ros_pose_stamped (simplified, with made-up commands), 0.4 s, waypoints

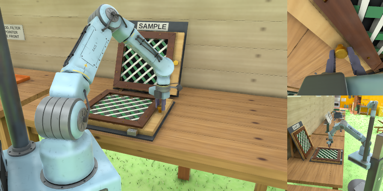R 542 220 62, 0 0 -100, -19 98 0, 28. Base. Camera -24 -606 524, 45 81 -37, 87 -49 0
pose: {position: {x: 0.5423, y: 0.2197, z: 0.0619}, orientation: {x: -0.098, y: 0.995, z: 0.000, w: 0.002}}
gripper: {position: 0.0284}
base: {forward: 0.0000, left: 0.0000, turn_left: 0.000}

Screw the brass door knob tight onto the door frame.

pose: {position: {x: 0.5416, y: 0.2187, z: 0.0609}, orientation: {x: -0.099, y: 0.995, z: -0.002, w: 0.003}}
gripper: {position: 0.0386}
base: {forward: 0.0001, left: -0.0002, turn_left: 0.000}
